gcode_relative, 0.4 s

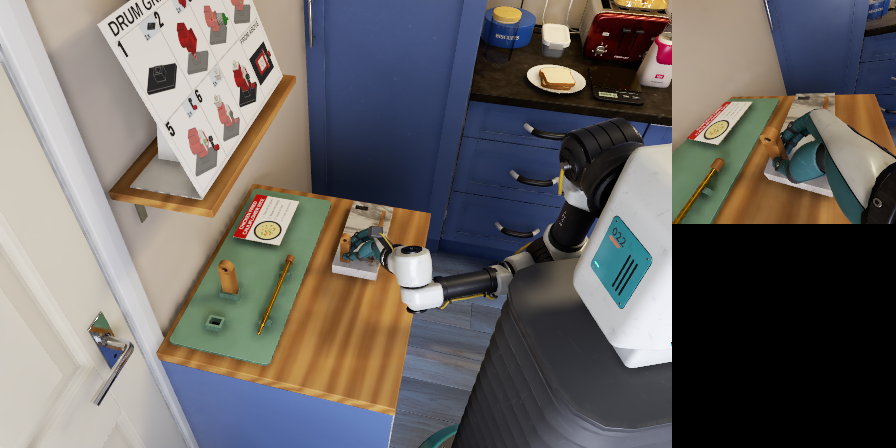R 366 -425 60, 69 -32 -64, -40 -91 2, 9, tips 15 35 124, 23 59 125, 6 59 125, -10 43 56, -22 42 51. Base. Camera 540 404 979, -12 -70 -70, -99 17 0

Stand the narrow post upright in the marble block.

G91 G1 X0.0 Y0.1 Z-0.4 A0.0 B0.0 C0.0 S7.3
M100 (thumb) -0.8 -12.4 3.9
M100 (index) 0.5 7.1 2.0
M100 (middle) 0.3 6.9 2.9
